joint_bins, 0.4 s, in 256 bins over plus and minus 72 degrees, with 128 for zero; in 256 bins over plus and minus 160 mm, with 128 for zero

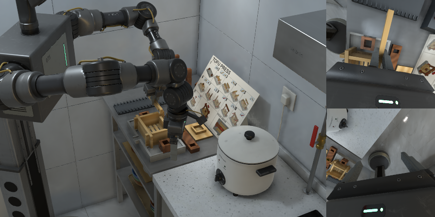R joints 111 13 -119 74 -73 26 150, 616 -177 373, 0 0 -100, 0 -100 0, 110. L joints 85 48 -119 104 -74 -11 -88, 408 420 140, -15 21 -97, 82 57 0, 11. Torso joints 923. Base. Camera 791 -1318 1316, -16 81 -56, 98 19 0

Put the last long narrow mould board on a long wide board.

128 128 128 128 128 128 129 255 129 103 125 108 131 140 134 0 128 128 128 128
